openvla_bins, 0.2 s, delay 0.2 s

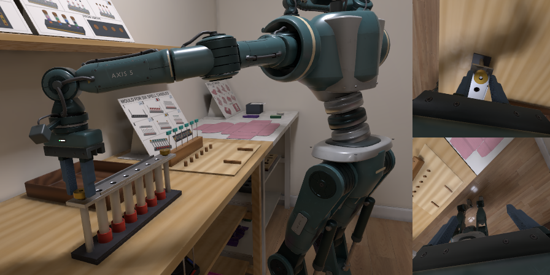R 375 -381 1347, 5 97 23, 80 -18 58, 110. L -252 104 609, 6 97 22, -92 -3 39, 37. Base. Camera 377, -5 -97 -23

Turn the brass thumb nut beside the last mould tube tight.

128 128 128 128 128 128 255 129 128 128 123 46 109 86 128 128 128
